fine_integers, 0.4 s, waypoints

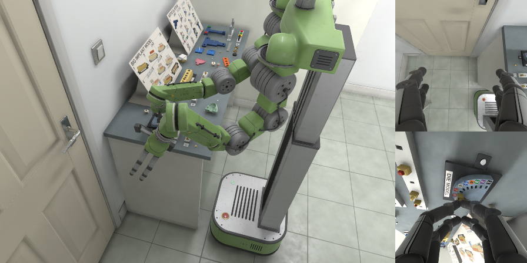R 569 -16 62, 12 -48 -87, 97 26 0, 0, tips 18 -7 145, 18 6 145, -18 7 146, -18 -8 146. L 443 460 298, 46 0 -89, 0 -100 0, 126, tips 18 74 147, 18 -74 147, -18 -74 147, -18 74 147. Base. Camera 134 1037 1085, 16 -68 -71, -97 -26 3
56878,-1567,6172,16467,21409,-4374,0,1779,-727,14519,1842,611,14499,-1842,702,14633,-1842,-784,14618,44347,45971,29787,30501,-34,7443,12610,1842,7401,14657,1842,-7408,14653,-1842,-7408,14653,-1842,7409,14653,0,0,0

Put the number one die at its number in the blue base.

56724,-1620,7640,15769,21786,-4270,1877,1818,-1756,14696,1842,1712,14681,-1842,1739,14710,-1842,-1681,14686,44299,45979,29805,30499,-29,7443,12610,1842,7402,14656,1842,-7410,14652,-1842,-7410,14652,-1842,7410,14652,12,11,-1
